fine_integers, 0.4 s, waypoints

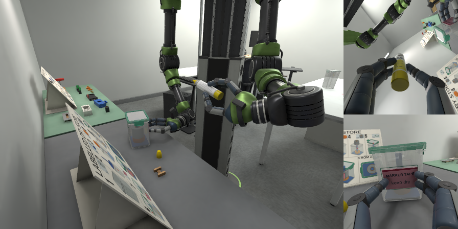R 388 -167 67, 77 -63 4, -63 -77 0, 54, tips 0 -34 146, 12 37 146, -12 37 147. L 479 145 311, -37 -91 21, 54 -39 -75, 16, tips 0 17 144, 12 -17 146, -12 -15 145. Base. Camera 989 316 457, -79 -48 -39, -51 86 -1
38768,-16716,6721,17850,-6394,18543,5435,0,-3435,14571,1152,3709,14630,-1151,3710,14689,47901,14466,31082,9507,15698,-22407,1558,0,1660,14421,1151,-1702,14563,-1151,-1515,14550,0,0,0

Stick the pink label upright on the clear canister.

39098,-16964,6824,18309,-6540,18211,5037,0,-3233,14547,1152,3409,14673,-1152,3510,14662,47902,14447,31093,9497,15682,-22418,97,0,-231,13625,1152,145,13804,-1152,-107,14025,-9,11,3
